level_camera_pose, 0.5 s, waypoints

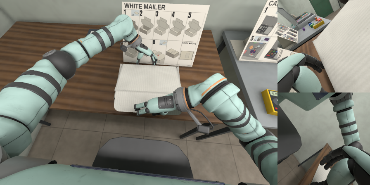R 22 379 125, -33 94 8, -94 -33 -3, 40, tips 13 13 104, 18 66 106, 3 66 105. L 29 472 410, -2 97 -24, -100 -2 3, 68, tips 12 1 105, 17 -79 106, 3 -80 105. Base. Head 6 54. Camera 567, -1 88 47, 100 1 0
R505595281467594508406467497040t500500500i500500500m500500500 L507618352498597476400498503068t500500500i500500500m500500500 B500500500 E500500

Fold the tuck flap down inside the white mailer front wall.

R502601280455588515411455495040 Lt501500500
